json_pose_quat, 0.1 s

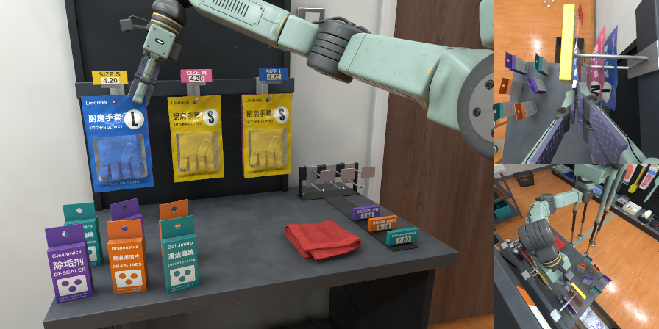R 834 296 1013, 7 42 -91, 99 -16 0, 1. Base. Camera 48 404 1056, 88 -41 -26, -43 -90 -2
{"arm": {"position": [0.834, 0.296, 1.013], "rotation": [0.140, -0.743, -0.633, -0.164], "gripper": 0.001}, "base": [0.000, 0.000, 0.000]}

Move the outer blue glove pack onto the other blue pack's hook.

{"arm": {"position": [0.837, 0.296, 1.013], "rotation": [0.141, -0.744, -0.633, -0.164], "gripper": 0.000}}
